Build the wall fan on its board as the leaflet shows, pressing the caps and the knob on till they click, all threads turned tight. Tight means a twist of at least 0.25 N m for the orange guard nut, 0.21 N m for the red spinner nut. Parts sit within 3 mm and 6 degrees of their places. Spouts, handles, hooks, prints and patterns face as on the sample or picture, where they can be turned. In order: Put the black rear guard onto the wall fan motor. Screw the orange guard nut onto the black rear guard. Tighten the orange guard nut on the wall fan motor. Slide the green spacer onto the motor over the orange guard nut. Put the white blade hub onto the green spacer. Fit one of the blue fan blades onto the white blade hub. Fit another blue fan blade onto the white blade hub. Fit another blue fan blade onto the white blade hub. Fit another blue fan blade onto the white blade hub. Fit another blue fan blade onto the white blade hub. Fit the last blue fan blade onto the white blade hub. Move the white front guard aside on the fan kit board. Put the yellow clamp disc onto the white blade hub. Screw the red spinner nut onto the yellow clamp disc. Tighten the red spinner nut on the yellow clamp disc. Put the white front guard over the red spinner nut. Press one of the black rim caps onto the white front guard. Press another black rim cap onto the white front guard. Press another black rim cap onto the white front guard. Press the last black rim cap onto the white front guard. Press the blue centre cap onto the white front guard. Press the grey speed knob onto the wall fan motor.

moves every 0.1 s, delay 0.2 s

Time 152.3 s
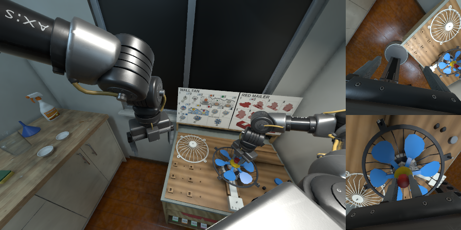C539 R594657336501600500542500409028e639560308 L485586311500600500593500536110e437488276 E478539

R500506499500514500500e498498504
R500502499500529500500
R500502499500544500500
R500502499500555500500
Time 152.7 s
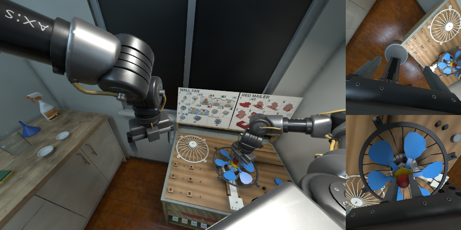C539 R594660336501600500531500405028e639560309 L485586311500600500593500536110e438488277 E478539

R500502499500561500500
R500502499500563500500
R500502499500563500500
R500502499500563500500
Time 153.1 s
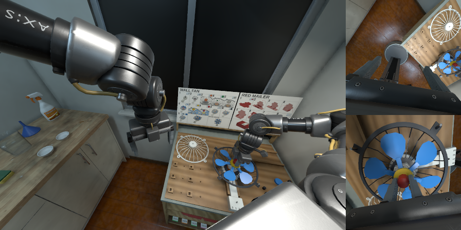C539 R594660336501600500460500408028e639561309 L485586311500600500593500536110e437488276 E478539

R500502499500563500500
R500501499500563500500
R500501499500563500500e500498501
R499501499500563500500
